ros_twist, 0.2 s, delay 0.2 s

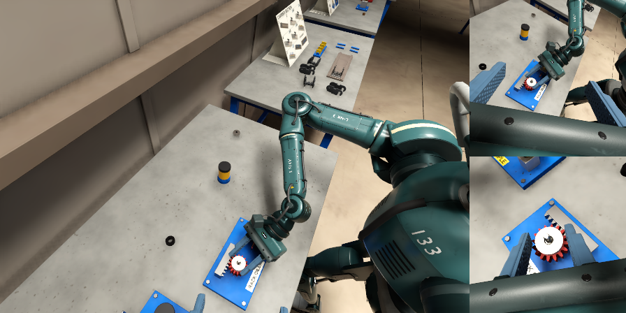R 411 62 65, 53 55 -65, 71 -70 -1, 46. L 397 224 326, 3 -90 -44, -99 -8 9, 110. Base. Camera 419 304 736, 10 -67 -74, -97 -23 7

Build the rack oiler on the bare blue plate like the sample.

right_twist: {linear: {x: 0.024, y: -0.125, z: 0.075}, angular: {x: -0.03, y: 0.00, z: -0.29}}
right_gripper: {position: 0.050}
left_twist: {linear: {x: 0.000, y: 0.000, z: 0.000}, angular: {x: 0.00, y: 0.00, z: 0.00}}
left_gripper: {position: 0.110}
cmd_vel: {linear: {x: 0.000, y: 0.000}, angular: {z: 0.00}}
